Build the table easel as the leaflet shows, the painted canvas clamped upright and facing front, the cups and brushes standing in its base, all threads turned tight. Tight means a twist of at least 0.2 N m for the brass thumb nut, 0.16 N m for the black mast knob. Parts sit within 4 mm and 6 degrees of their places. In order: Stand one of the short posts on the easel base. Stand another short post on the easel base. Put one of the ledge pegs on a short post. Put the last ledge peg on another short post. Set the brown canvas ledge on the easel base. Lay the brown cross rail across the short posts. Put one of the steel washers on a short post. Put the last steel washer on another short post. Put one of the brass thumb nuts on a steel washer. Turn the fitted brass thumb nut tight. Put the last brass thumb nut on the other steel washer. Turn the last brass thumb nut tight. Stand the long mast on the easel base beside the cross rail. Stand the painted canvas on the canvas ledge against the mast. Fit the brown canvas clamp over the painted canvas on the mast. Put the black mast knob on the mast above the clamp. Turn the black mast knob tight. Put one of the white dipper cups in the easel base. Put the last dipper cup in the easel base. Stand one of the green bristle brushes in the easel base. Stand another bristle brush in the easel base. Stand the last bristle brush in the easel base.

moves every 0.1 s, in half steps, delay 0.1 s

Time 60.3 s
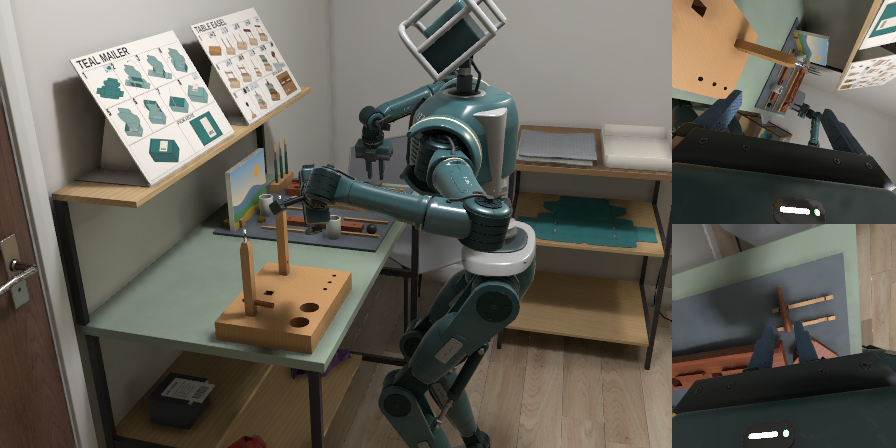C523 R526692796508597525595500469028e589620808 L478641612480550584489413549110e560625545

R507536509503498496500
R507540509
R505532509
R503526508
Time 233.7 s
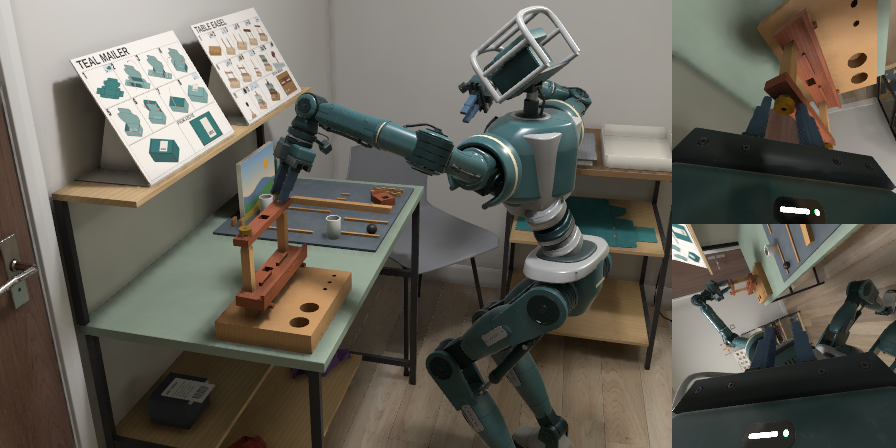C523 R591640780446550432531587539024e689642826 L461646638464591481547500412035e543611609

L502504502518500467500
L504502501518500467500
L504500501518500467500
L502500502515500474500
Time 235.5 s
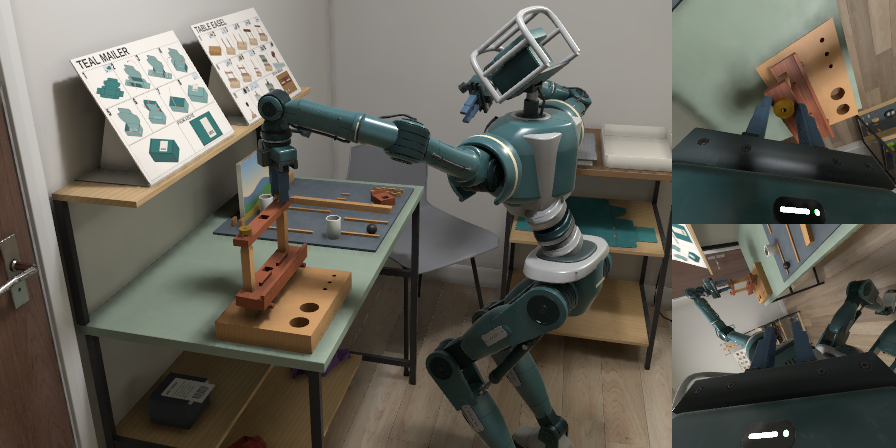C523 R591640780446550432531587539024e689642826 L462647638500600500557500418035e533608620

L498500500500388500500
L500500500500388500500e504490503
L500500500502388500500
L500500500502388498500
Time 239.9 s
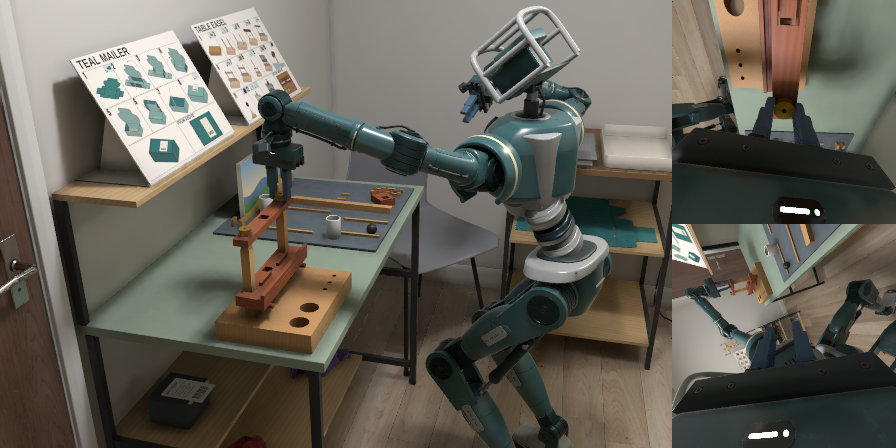C523 R591640780446550432531587539024e689642827 L462647638500600500417500555026e531614618

L500500500498608500500
L500500500500608502500
L500500500500602502500
L500500500500566500500
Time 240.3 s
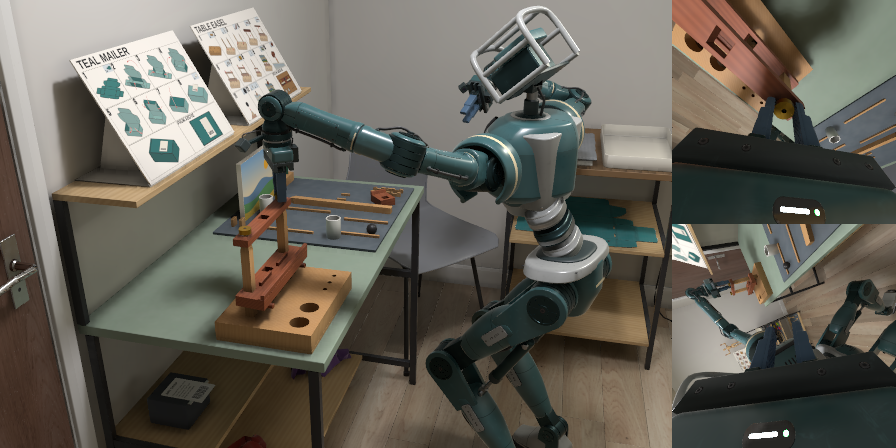C523 R591640780446550432531587539024e689642827 L462647638500600500480500598026e530615618

hold
hold
L500500500500500500500
L500500500500500500510
L500500500500500500509
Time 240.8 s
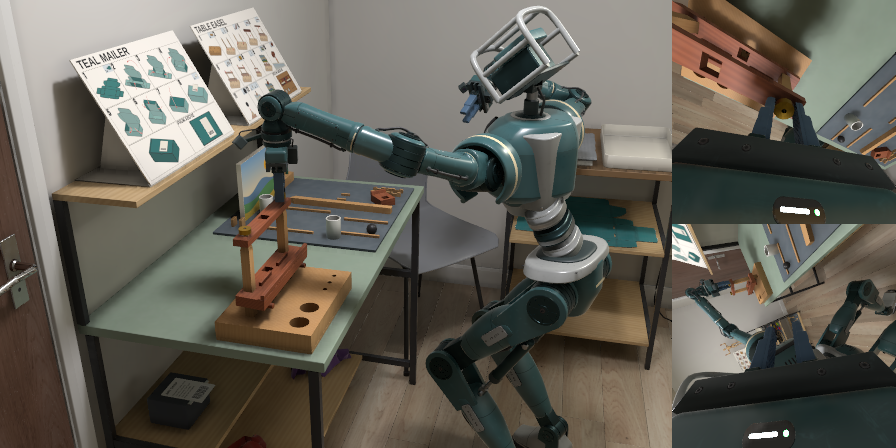C523 R591640780446550432531587539024e689642827 L462647638500600500500500600026e530615618

hold
hold
L500500500500492500500
L500500500500456500500
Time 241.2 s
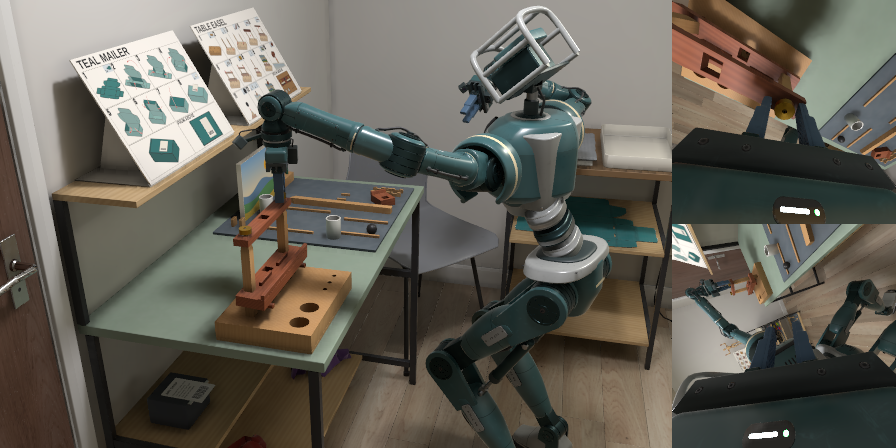C523 R591640780446550432531587539024e689642827 L462647638500600500500500600035e530615618

L500500500500416500500
L500500500500396500500
L500500500502392498500
L500500500502392498500
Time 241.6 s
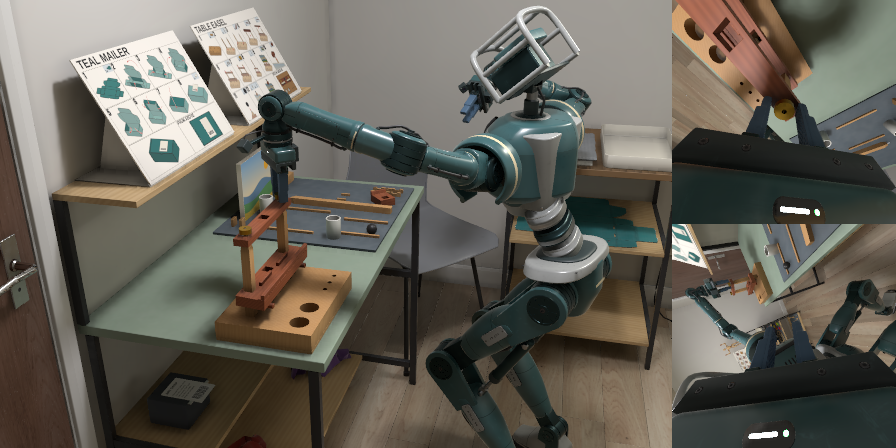C523 R591640780446550432531587539024e689642827 L462647638500600500451500587035e531614618

L500500500500392500500
L500500500500392500500
L500500500502392500500
L500500500502392498500e502496502
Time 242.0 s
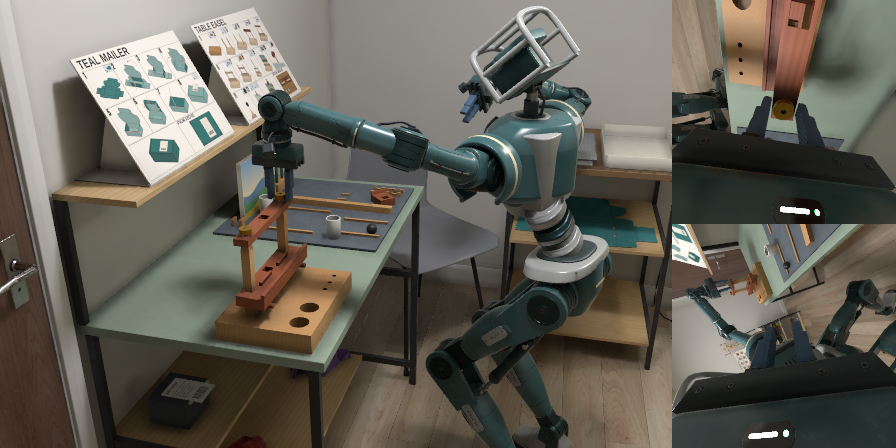C523 R591640780446550432531587539024e689642827 L462647638500600500404500527035e531612618

L500500500500392498500
L500500500500392498500
L500500500500392500500
L500498500500392500500
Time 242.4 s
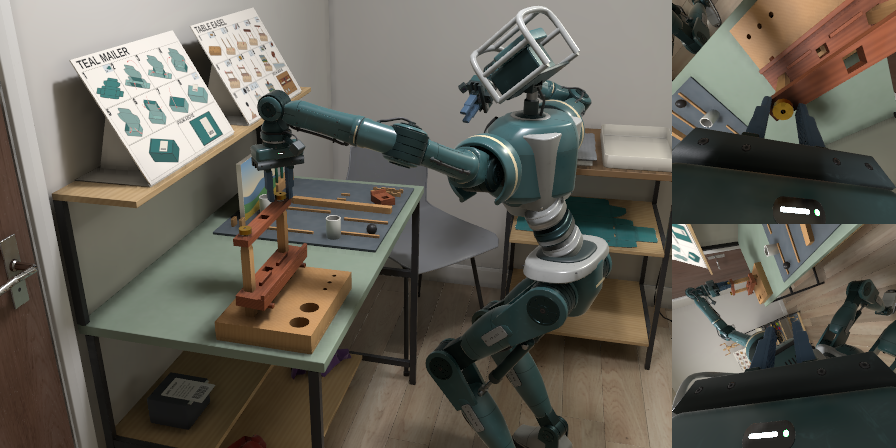C523 R591640780446550432531587539024e689642827 L462647638501600500413501450035e532610619

L500500500500392500500
L500500500500392500500
L500500500500392500500e502492502
L500500500502392500500
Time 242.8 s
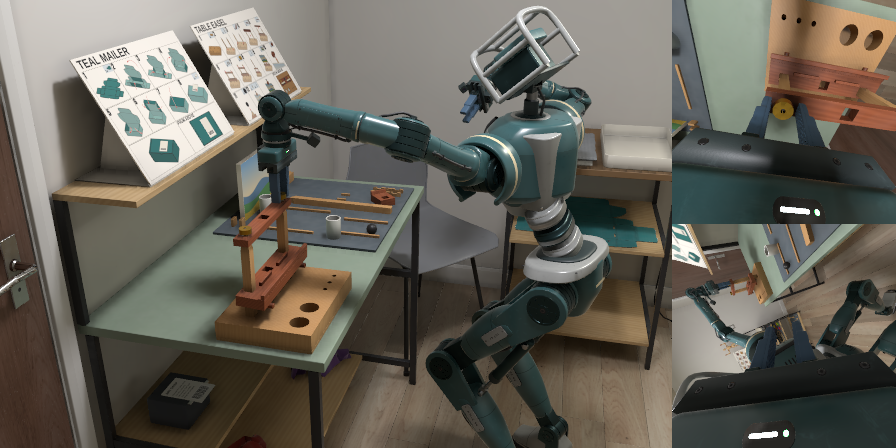C523 R591640780446550432531587539024e689642827 L462647638500600500474500403035e533607620

L500502500502392498500
L500500500502392498500
L500498500500392500500
L500500500500392500500
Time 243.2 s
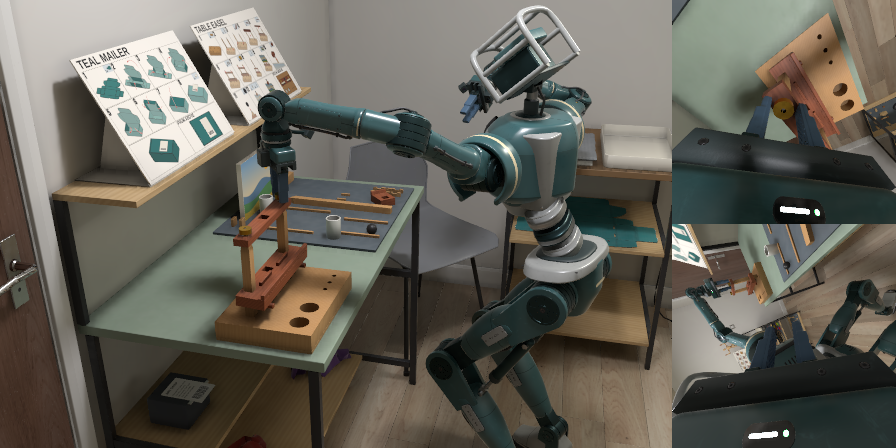C523 R591640779446550432531587539024e689642826 L462647638501600500551500414035e534604621

L500500500500392498500
L500500500502392498500
L500498500500392500500
L500500500500392500500
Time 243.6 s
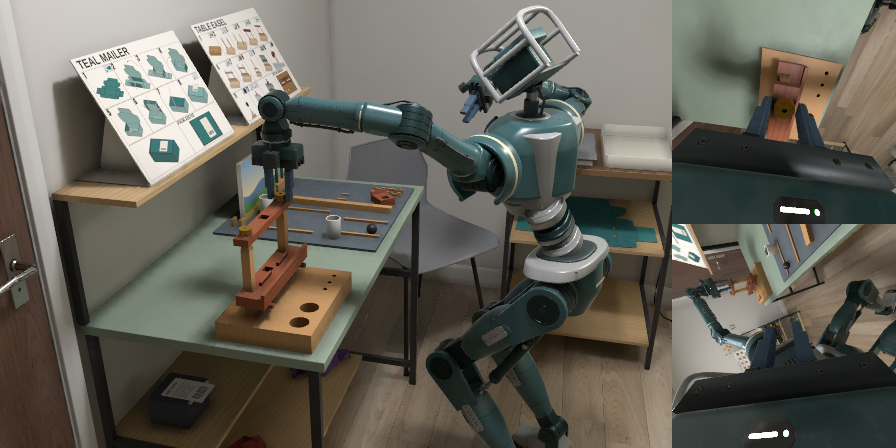C523 R591640780446550432531587539024e689642826 L462647638501600500597499476035e535600624

L500500500500392498500e502486514
L500500500502392498500
L500500500502400500500
L500500500500436500500
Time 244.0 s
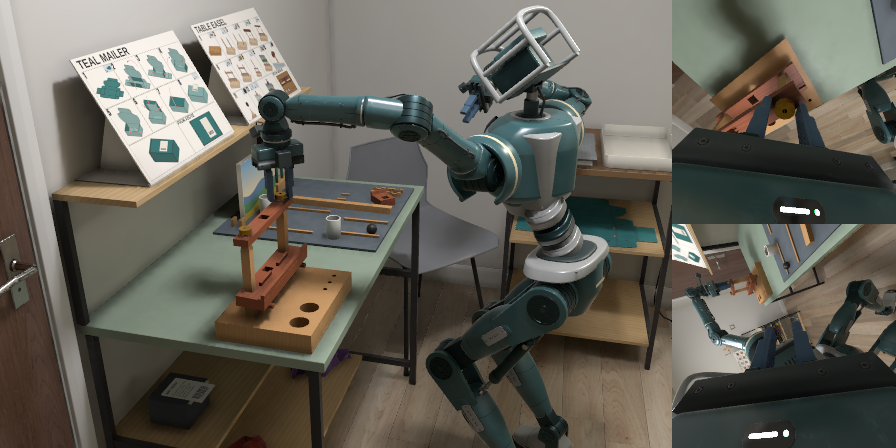C523 R591640780446550432531587539024e689642826 L462647638501600500586500552035e536597627

hold
hold
hold
L500498500500500500465
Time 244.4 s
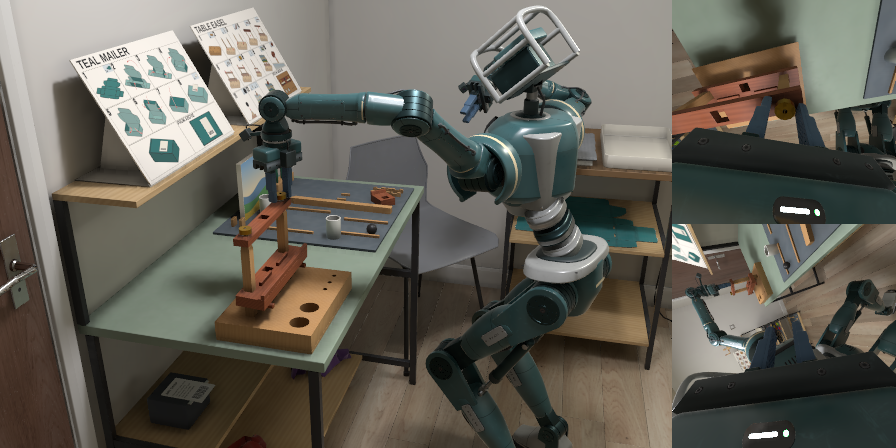C523 R591640780446550432531587539024e689642826 L462647638500600500568500574035e536595628

hold
hold
hold
L500500500500508500500
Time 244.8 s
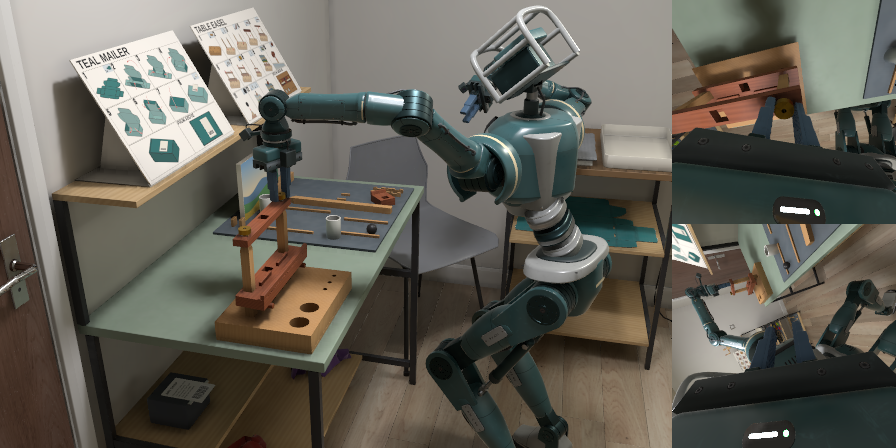C523 R591640780446550432531587539024e689642826 L462647638500600500567500574026e536595628

L500500500500542500500
L500500500500580500500
L500500500500600502500
L500500500500604502500
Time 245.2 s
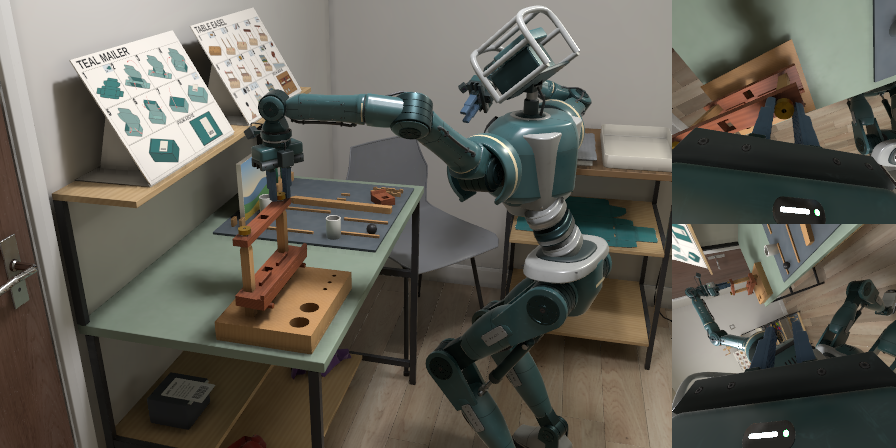C523 R591640780446550432531587539024e689642826 L462647638501600500586500551025e536597627

L500500500500604500500
L500500500500604500500
L500500500500604502500
L502500500500604502500
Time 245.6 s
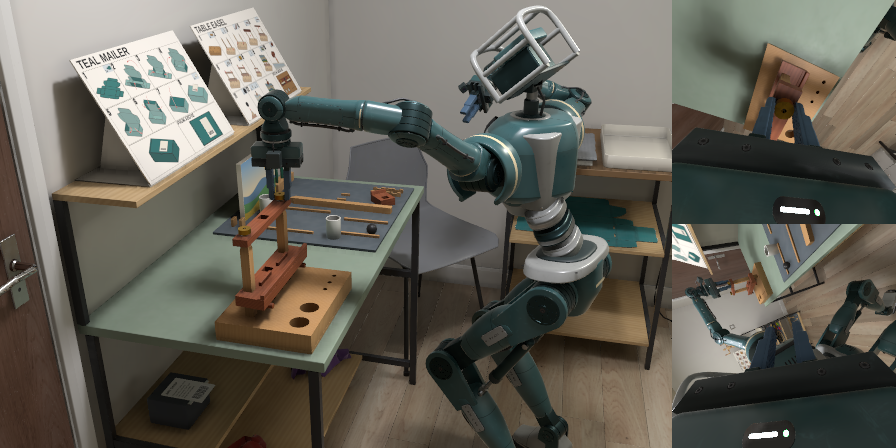C523 R591640780446550432531587539024e689642826 L462647638501600500597499477025e535600624

L500500500498604500500
L500500500498604500500
L500500500500604500500
L502500500500604502500
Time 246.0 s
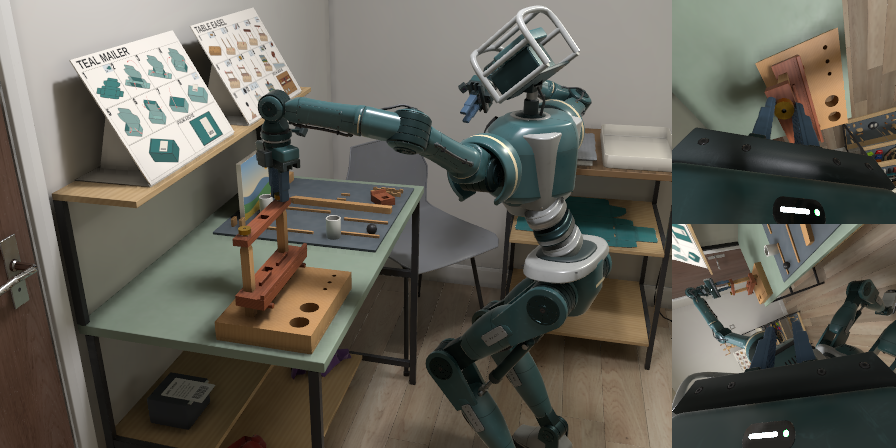C523 R591640780446550432531587539024e689642826 L462647638500600500555499416025e534604622

L500500500500604502500
L500500500500600500500
L500500500500578500500e493516495
L500502500500558500500
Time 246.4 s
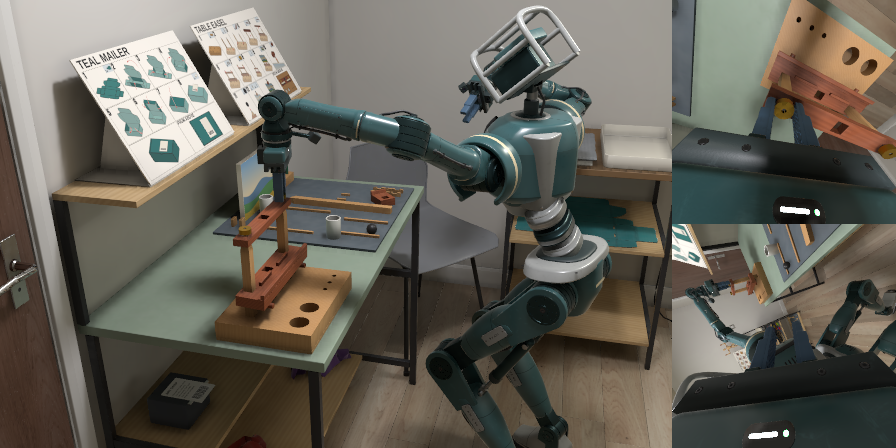C523 R591640780446550432531587539024e689642826 L462647638500600500483500401025e533607620

L500502500500568500500
L500502500500588500500
L500502500500602502500
L500502498500604502500
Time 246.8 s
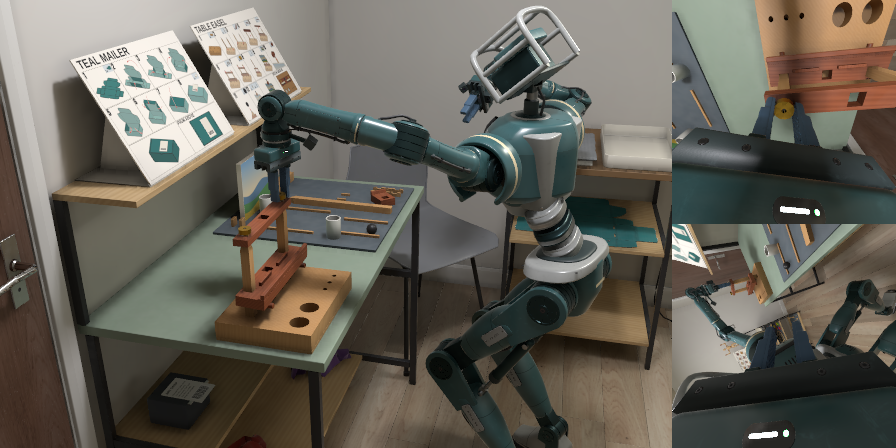C523 R591640780446550432531587539024e689642826 L462647638500600500435500424025e532609619

L500502498500604500500
L500502500498604500500
L500502500498604502500
L500502500500604502500
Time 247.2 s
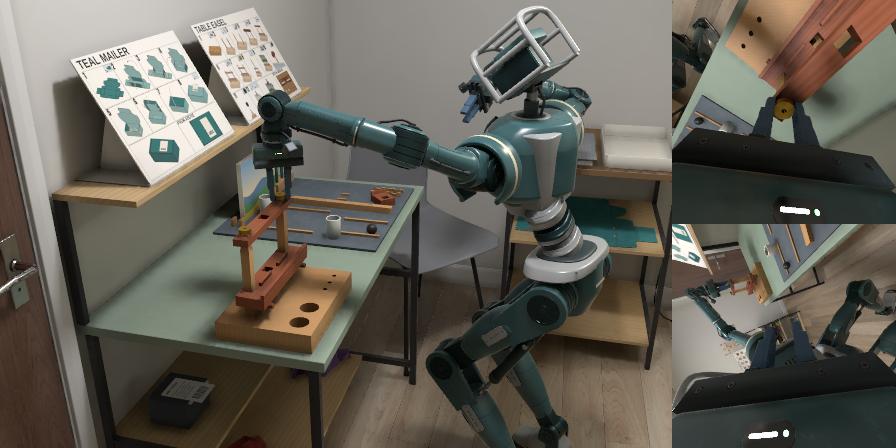C523 R591640780446550432531587539024e689642826 L462647638500600500401500490025e532611619

L500500498500604500500
L500500498500604500500
L500500500500604502500
L500500500498604502500
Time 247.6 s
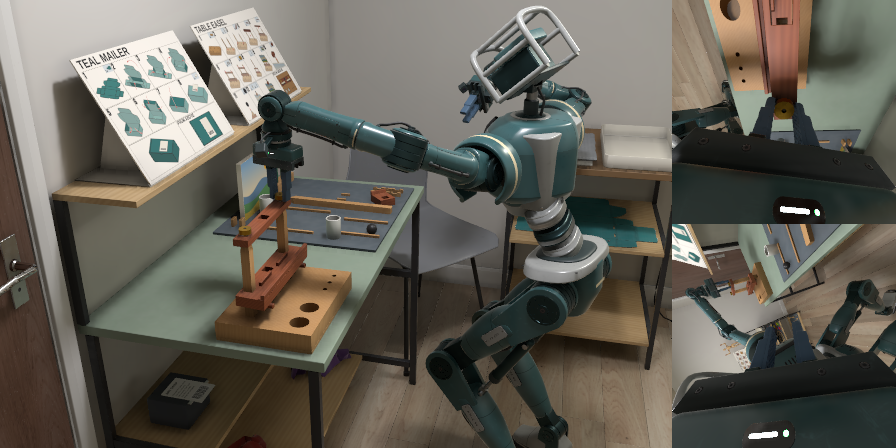C523 R591640780446550432531587539024e689642826 L462647638500600500421500561025e531613618

L500500500498604500500e494512499
L500500500500598500500
L500500500500562500500
L500500500500524500500
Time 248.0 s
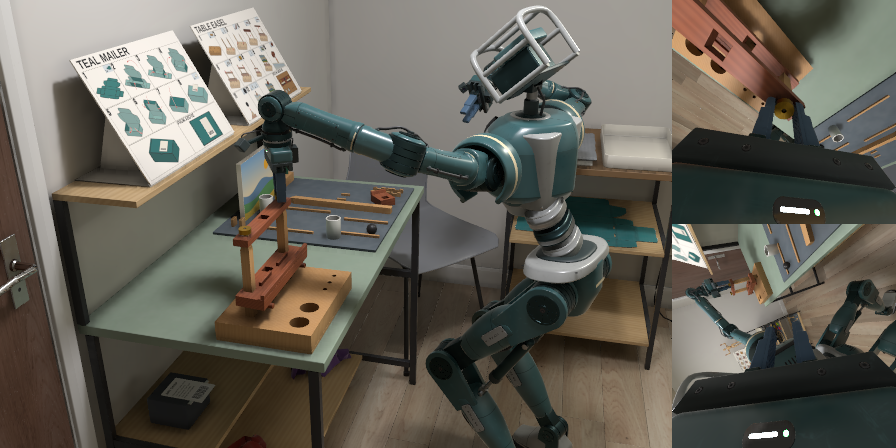C523 R591639780446550432531587539024e689642826 L462647638500600500483500599025e530615618

hold
hold
L500500500500500500510
hold
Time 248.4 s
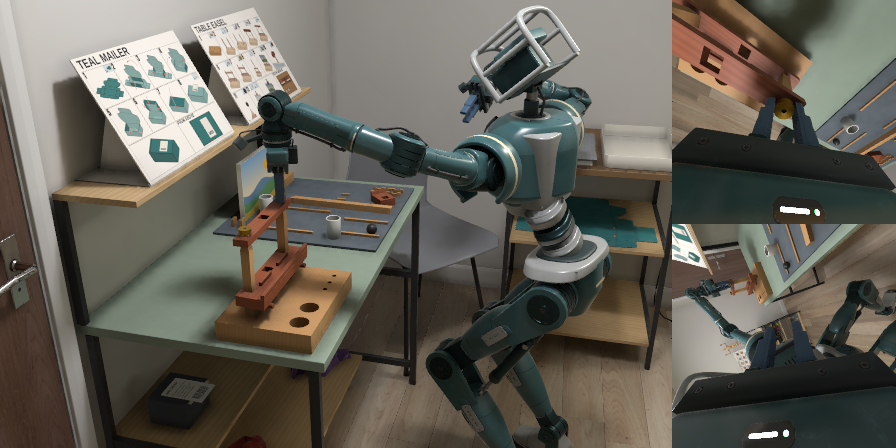C523 R591640780446550432531587539024e689642826 L462647638500600500494500600025e530615618

hold
hold
L500500500500492500500
L500500500500454500500
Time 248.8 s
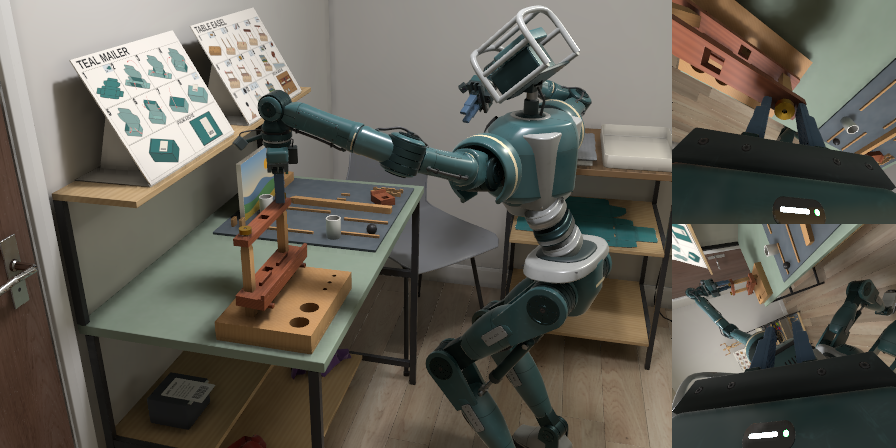C523 R591640780446550432531587539024e689642826 L462647638500600500494500600035e530615618

L500500500500412500500
L500500500502392498500
L500500500502388498500
L500500500500386500500
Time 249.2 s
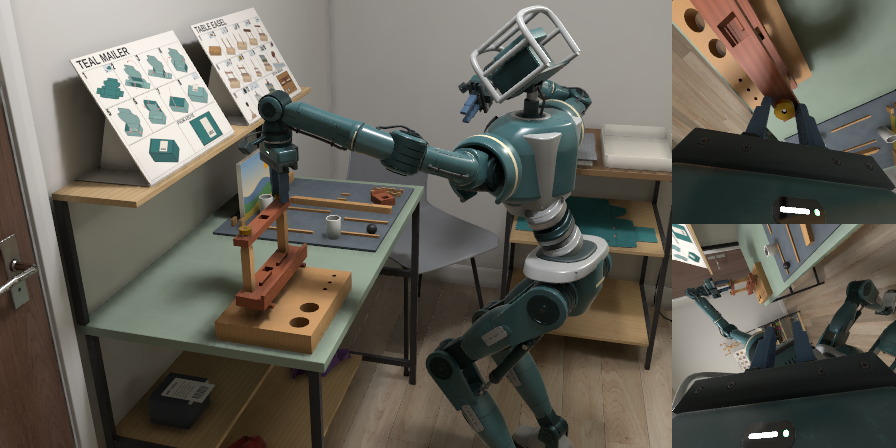C523 R591640780446550432531587539024e689642826 L462647638500600500444500583035e531614618

L500500500500386500500
L500500500500386500500e502498500
L500500500502386498500
L500500500502388498500
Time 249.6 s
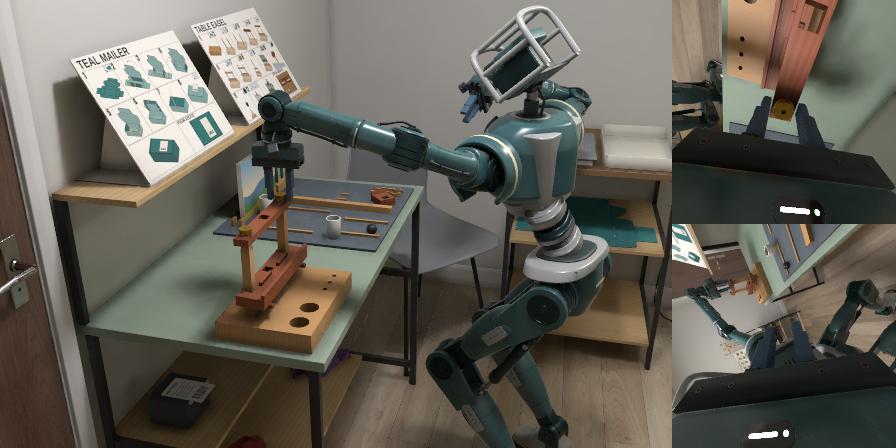C523 R591640780446550432531587539024e689642826 L462647638500600500401500515035e531612618

L500500500500388500500
L500500500500386500500
L500500500500386498500
L500500500500386498500
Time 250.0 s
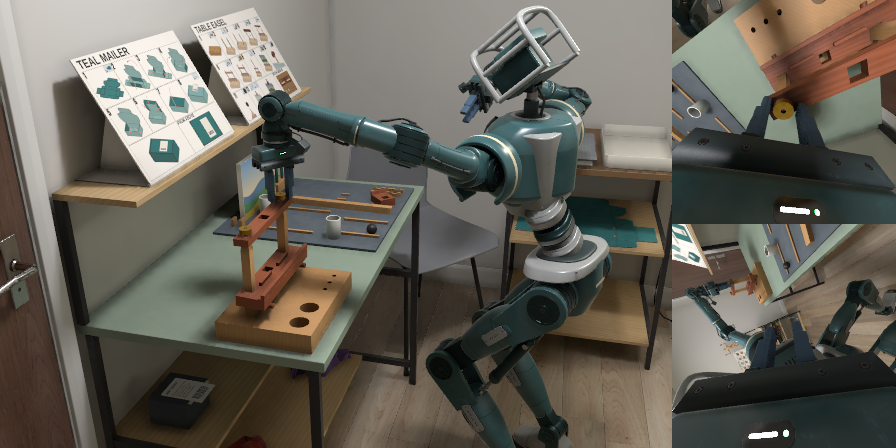C523 R591640780446550432531587539024e689642826 L462647638500600500422500437035e532610619

L500500500500388500500
L500500500502388500500e504492501
L500498500502386500500
L500500500500386500500
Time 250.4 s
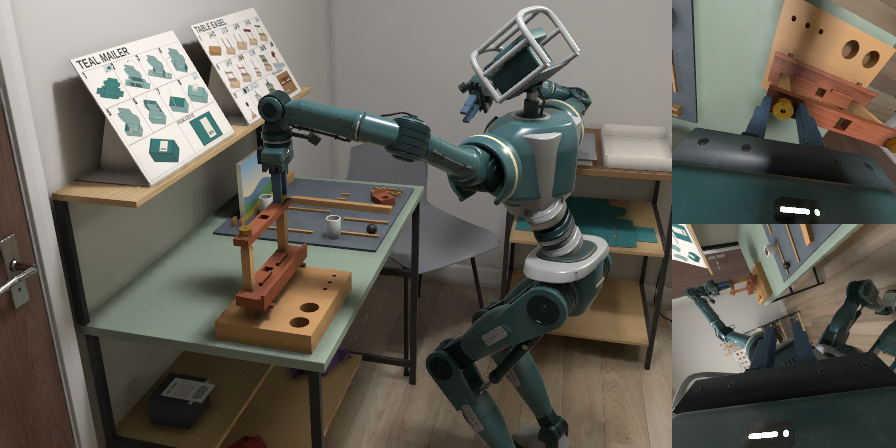C523 R591639780446550432531587539024e689642826 L462647638500600500493500400035e533607620

L500500500500388498500
L500500500500388498500
L500500500500386498500
L500500500500386500500e505486507
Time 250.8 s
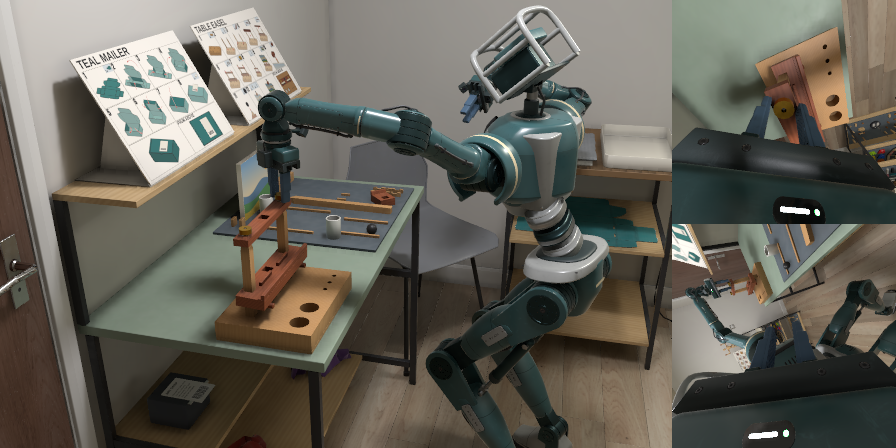C523 R591640780446550432531587539024e689642826 L462647638500600500569500428035e534603622

L500500500500386500500
L500500500502388500500
L500500500502388500500
L500500500502386498500
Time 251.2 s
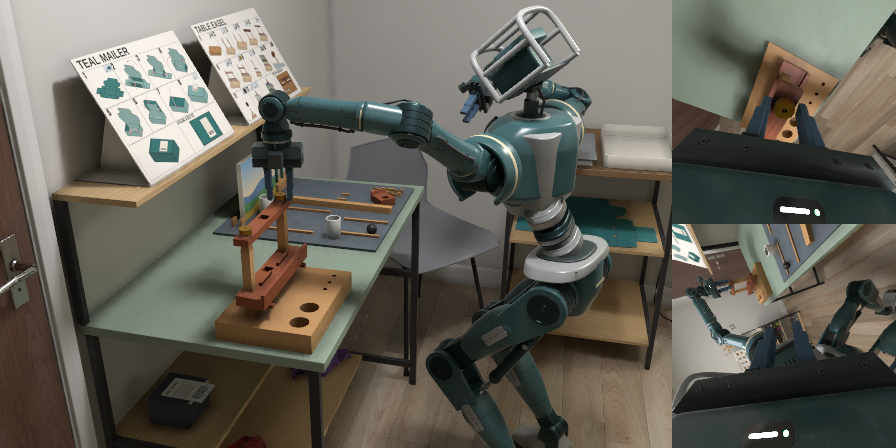C523 R591640779446550432531587539024e689642826 L462647638500600500600500502035e535600624

L500500500500394498500
L500500500500432500500
hold
hold
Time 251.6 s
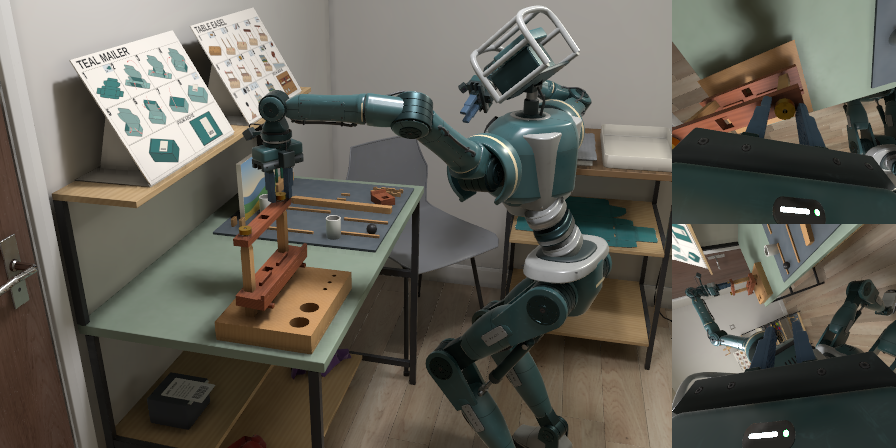C523 R591640780446550432531587539024e689642826 L462647638500600500575500566035e536596627

hold
L500500500500500500465
hold
hold
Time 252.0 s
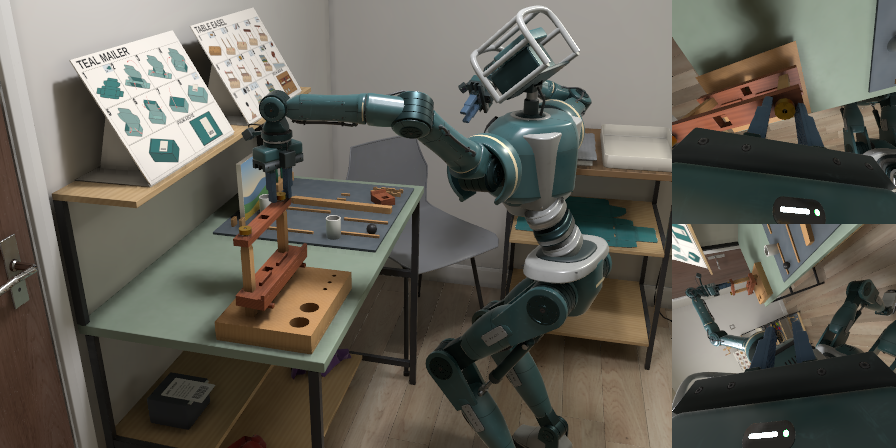C523 R591640780446550432531587539024e689642826 L462647638500600500574500568028e536596627

hold
L500500500500508500500
L500500500500542500500
L500500500500580500500
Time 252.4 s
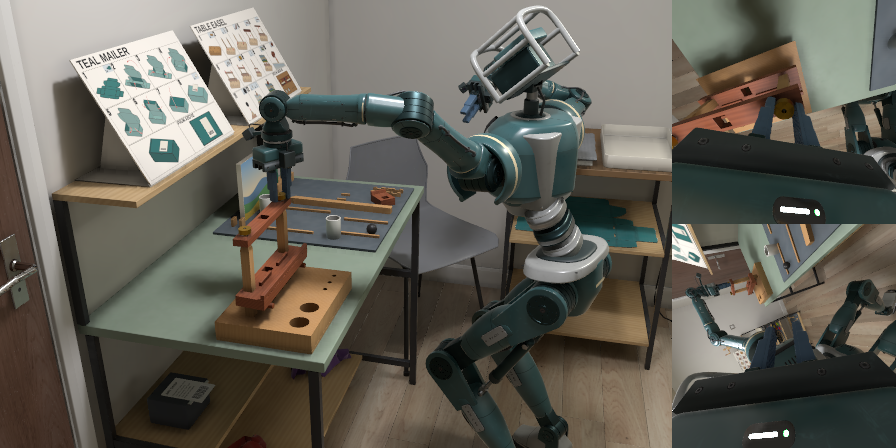C523 R591640780446550432531587539024e689642826 L462647638500600500577500563026e536596627

L500500500500598500500
L500500500498602500500
L500500500498602500500
L500500500500602500500e494524485
